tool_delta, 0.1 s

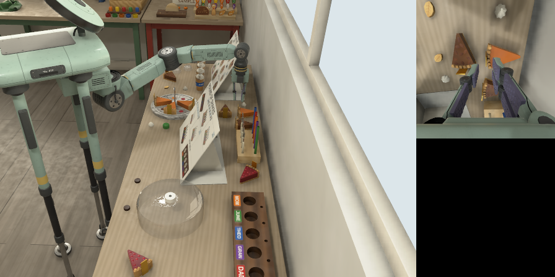R 175 933 1737, 0 100 0, 100 0 -7, 26. Base. Camera 1045, 1 57 82, 100 -2 0

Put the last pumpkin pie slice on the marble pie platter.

R501500529500500498499 B500500500
